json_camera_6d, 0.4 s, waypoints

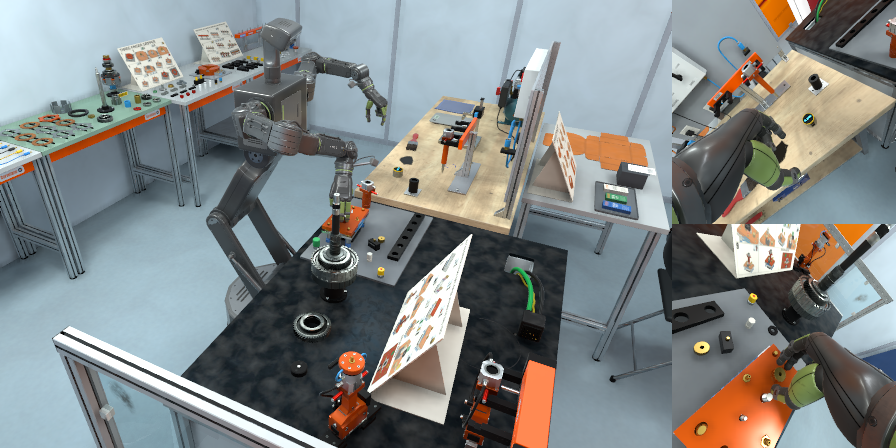R 32 -31 1672, -4 85 53, -9 53 -84, 31, tips 15 24 124, 24 70 126, 6 70 125, -10 42 60, -22 40 54. L 179 -464 2162, -3 84 53, -84 -31 44, 34, tips 15 -13 124, 15 -80 125, 6 -43 74, -10 -40 66, -21 -39 60. Base. Camera 1834, 3 -84 -54
{"right": {"position": [0.032, -0.031, 1.672], "rotation": [0.995, 0.079, -0.060, -0.093, 0.528, -0.844], "gripper": 0.031, "thumb": [0.015, 0.024, 0.124], "index": [0.024, 0.070, 0.126], "middle": [0.006, 0.070, 0.125], "ring": [-0.010, 0.042, 0.060], "little": [-0.022, 0.040, 0.054]}, "left": {"position": [0.179, -0.464, 2.162], "rotation": [-0.541, 0.435, -0.720, -0.840, -0.312, 0.443], "gripper": 0.034, "thumb": [0.015, -0.013, 0.124], "index": [0.015, -0.080, 0.125], "middle": [0.006, -0.043, 0.074], "ring": [-0.010, -0.040, 0.066], "little": [-0.021, -0.039, 0.060]}, "base": [0.000, 0.000, 0.000]}

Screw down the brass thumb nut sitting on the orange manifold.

{"right": {"position": [0.030, -0.030, 1.672], "rotation": [0.692, -0.369, 0.621, 0.721, 0.397, -0.568], "gripper": 0.029, "thumb": [0.015, 0.025, 0.125], "index": [0.024, 0.069, 0.126], "middle": [0.006, 0.069, 0.125], "ring": [-0.010, 0.040, 0.065], "little": [-0.021, 0.039, 0.059]}, "left": {"position": [0.178, -0.463, 2.161], "rotation": [-0.541, 0.437, -0.718, -0.840, -0.311, 0.444], "gripper": 0.034, "thumb": [0.016, -0.013, 0.124], "index": [0.016, -0.080, 0.125], "middle": [0.006, -0.044, 0.075], "ring": [-0.010, -0.040, 0.066], "little": [-0.021, -0.039, 0.059]}, "base": [0.000, 0.000, 0.000]}
